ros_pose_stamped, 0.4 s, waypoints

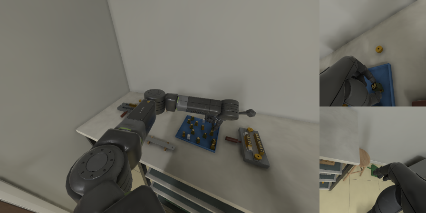R 320 -389 241, 0 0 -100, 100 0 0, 96, tips 15 -12 123, 21 106 124, 4 106 125, -13 107 122, -28 104 102. L 567 276 35, -1 0 -100, -67 -74 0, 9, tips 15 -29 124, 15 -64 126, 6 -43 74, -10 -40 66, -21 -39 60. Base. Head 56 32. Camera 84 73 502, 43 70 -57, 82 -57 -7
right_pose: {position: {x: 0.3204, y: -0.3889, z: 0.2406}, orientation: {x: -0.706, y: -0.708, z: 0.000, w: 0.001}}
right_gripper: {position: 0.0960}
right_thumb: {thumb_x: 0.0150, thumb_y: -0.0120, thumb_z: 0.1231}
right_index: {index_x: 0.0211, index_y: 0.1056, index_z: 0.1242}
right_middle: {middle_x: 0.0039, middle_y: 0.1063, middle_z: 0.1253}
right_ring: {ring_x: -0.0125, ring_y: 0.1067, ring_z: 0.1216}
right_little: {little_x: -0.0282, little_y: 0.1044, little_z: 0.1022}
left_pose: {position: {x: 0.5667, y: 0.2758, z: 0.0348}, orientation: {x: 0.934, y: -0.358, z: -0.003, w: 0.000}}
left_gripper: {position: 0.0093}
left_thumb: {thumb_x: 0.0151, thumb_y: -0.0294, thumb_z: 0.1245}
left_index: {index_x: 0.0155, index_y: -0.0643, index_z: 0.1257}
left_middle: {middle_x: 0.0062, middle_y: -0.0431, middle_z: 0.0739}
left_ring: {ring_x: -0.0096, ring_y: -0.0403, ring_z: 0.0659}
left_little: {little_x: -0.0213, little_y: -0.0391, little_z: 0.0595}
base: {forward: 0.0000, left: 0.0000, turn_left: 0.000}
head: {pan: 0.969, tilt: 0.561}

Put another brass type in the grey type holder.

right_pose: {position: {x: 0.3212, y: -0.3891, z: 0.2404}, orientation: {x: -0.707, y: -0.708, z: 0.000, w: 0.001}}
left_pose: {position: {x: 0.5666, y: 0.2759, z: 0.0354}, orientation: {x: 0.934, y: -0.358, z: -0.002, w: -0.004}}
left_gripper: {position: 0.0004}
left_thumb: {thumb_x: 0.0152, thumb_y: -0.0373, thumb_z: 0.1245}
left_index: {index_x: 0.0164, index_y: -0.0539, index_z: 0.1260}
left_middle: {middle_x: 0.0061, middle_y: -0.0432, middle_z: 0.0737}
left_ring: {ring_x: -0.0096, ring_y: -0.0404, ring_z: 0.0660}
left_little: {little_x: -0.0211, little_y: -0.0391, little_z: 0.0596}
base: {forward: 0.0002, left: -0.0002, turn_left: 0.000}
